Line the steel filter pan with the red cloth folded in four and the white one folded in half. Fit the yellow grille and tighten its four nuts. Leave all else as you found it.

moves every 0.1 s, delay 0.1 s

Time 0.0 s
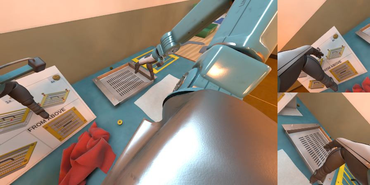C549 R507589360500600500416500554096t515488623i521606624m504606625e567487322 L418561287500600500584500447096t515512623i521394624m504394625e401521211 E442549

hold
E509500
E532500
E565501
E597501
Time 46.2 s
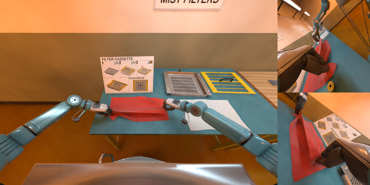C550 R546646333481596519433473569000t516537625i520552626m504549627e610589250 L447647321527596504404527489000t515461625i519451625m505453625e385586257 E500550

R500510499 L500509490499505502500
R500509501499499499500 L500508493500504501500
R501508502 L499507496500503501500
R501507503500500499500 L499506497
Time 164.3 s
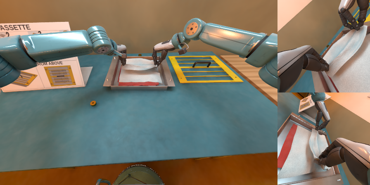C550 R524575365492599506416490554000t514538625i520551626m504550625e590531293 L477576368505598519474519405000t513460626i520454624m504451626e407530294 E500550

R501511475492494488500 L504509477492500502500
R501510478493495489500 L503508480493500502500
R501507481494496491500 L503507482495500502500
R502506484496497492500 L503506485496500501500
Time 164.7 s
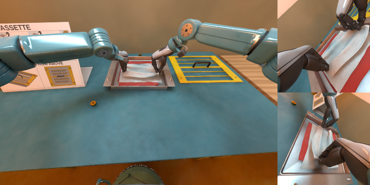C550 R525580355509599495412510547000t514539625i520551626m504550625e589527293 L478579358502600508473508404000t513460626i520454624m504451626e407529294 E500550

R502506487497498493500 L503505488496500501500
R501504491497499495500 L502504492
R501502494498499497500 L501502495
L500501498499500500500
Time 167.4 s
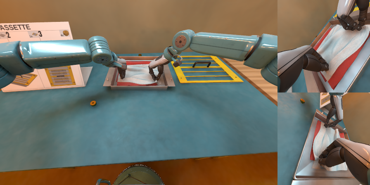C550 R523587348512599495411513544000t514539624i520553626m504554625e590529293 L475586352500600500473500404000t514458625i520450625m504447626e404531293 E500550

R503499499502500505500t501483500i501517499m500514500 L500499500t501516499i501482501m500486500
R503499498502500504500t500491500i500509499m500507500 L500499500t500509499i501491499m500493500
R503499498501500504500i500502500
R502499498501500503500 L500499499t500501500
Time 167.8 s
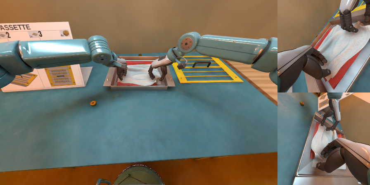C550 R524587348505600498411506545031t515524624i521570625m504569625e595530290 L475586352500600500473500404026t515473624i521432625m504432625e404531293 E500550

R501497500 L500497500
R501495500501501501500 L500495500i500501500
R501490500501503501500 L499490500
R502485500501505502500 L499486500
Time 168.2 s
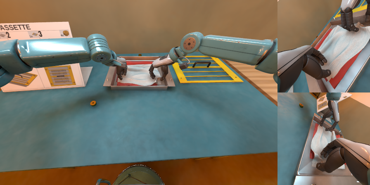C550 R525585347502600499411503546031t515524624i521569625m504569625e597530289 L475585351500600500473500404026t515474624i522433625m504432625e404530293 E500550

R503480499501508503500 L498481499502500500500
R505477499502510503500e511486490 L496479498503500499500
R508475499503512504500e512481488 L493476497503500499500
R510474499503515504500e514483486 L491474497504499499500
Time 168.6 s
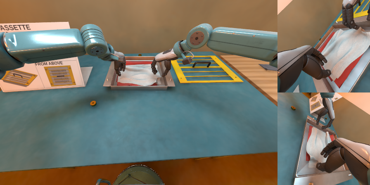C550 R526576347498600502418498557031t515524624i521569625m504569625e600526287 L474576351501600503473503404026t515474624i522433625m504432625e402527291 E500550

R510474498503516504500e513485486 L491474497505499499500
R510473498504516504500 L491474497505499499500
R510476498504514503500 L491476497504500499500
R508480499502512503500 L492480497504500499500
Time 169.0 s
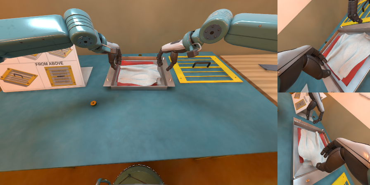C550 R530565347493599508433489574031t515524624i521569625m504569625e606519281 L470565350502599510475510404026t515474624i522433625m504432625e398523288 E500550

R506486499501509502500 L495486498503500499500
R504491499501505501500 L496491499
R502496500501502501500
L500499500
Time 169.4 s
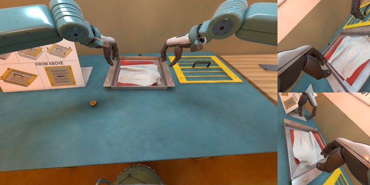C550 R533560347492599511442486580031t515524624i521569625m504569625e608516277 L468560350504599513475514404026t515474624i522433625m504432625e395521286 E500550

R500500500500500500500
hold
R500500500 L499500500
R505501503500501500500 L496499498501500500500
R511501506500503500500 L492499495
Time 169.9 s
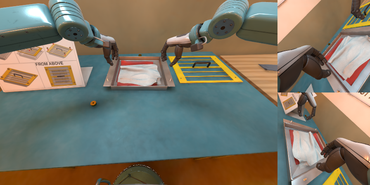C550 R533560347492599512442486580031t515524624i521569625m504569625e608516277 L467560350503599513475514404026t515474624i522433625m504432625e395521285 E500550

R522501511500506500500 L484497490
R531501516501508500500e508502492 L477496485501500499500e478499481
R540501520501510500500e510502490 L471495481502500499500
R545500522502511500500e510503490 L467495478502500500500
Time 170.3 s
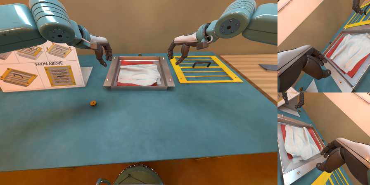C550 R544560352492599513450485585031t515524624i521569625m504569625e611517275 L460558345504599515475516405026t515474624i522433625m504432625e388521280 E500550

R547501523502511500500 L465495477502500500500
R547501524501512500500 L465494477502500499500
R547502524501512500500 L465494478502500499500
R547501524502512500500 L465494478502500500500
